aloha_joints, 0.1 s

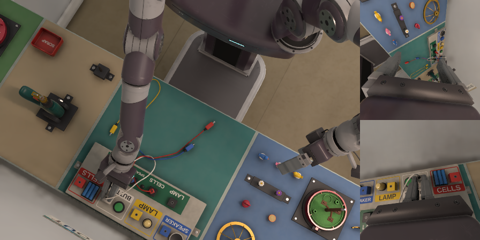R joints -16 64 68 4 86 -11 105, 655 -58 78, 72 1 -69, 1 -100 0, 12. L joints 53 30 10 129 73 37 118, 340 347 258, 45 -36 -82, 73 -38 57, 94. Torso joints 823. Base. Camera 606 147 1385, -19 -10 -98, -48 87 1
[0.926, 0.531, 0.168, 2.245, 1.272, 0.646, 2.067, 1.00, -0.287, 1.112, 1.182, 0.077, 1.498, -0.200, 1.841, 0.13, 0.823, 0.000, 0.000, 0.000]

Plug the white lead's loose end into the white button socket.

[0.926, 0.529, 0.166, 2.246, 1.268, 0.647, 2.071, 1.00, -0.287, 1.128, 1.171, 0.075, 1.483, -0.200, 1.858, 0.00, 0.823, 0.000, 0.000, 0.000]
